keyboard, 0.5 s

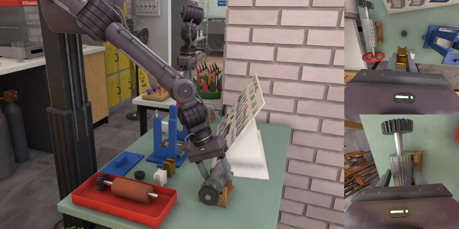R 136 488 781, 39 91 -17, -84 42 35, 58. L 68 331 1296, 0 100 0, -39 0 -92, 26. Base. Camera 552, 0 35 94, 100 0 0

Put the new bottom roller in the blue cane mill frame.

R> r13 x19 L> d1 s1 x26
